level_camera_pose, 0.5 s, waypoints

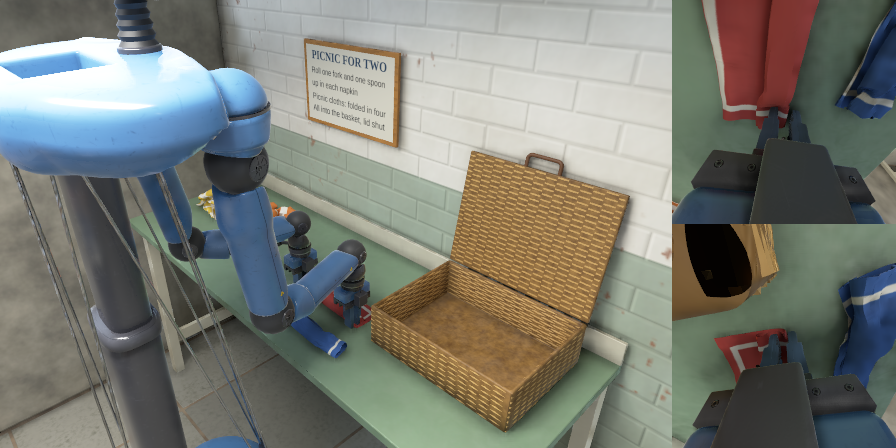R 20 936 1177, -1 100 0, -75 0 -66, 13. L -131 933 1351, 0 100 0, -75 0 -67, 18. Base. Camera 1772, -1 47 88, 100 3 0
R505734544499600500425500434013 L467733588500600500425500433018 B500500500

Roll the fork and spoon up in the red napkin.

R506734545499600500425500434006 L468734589500600500426500433006
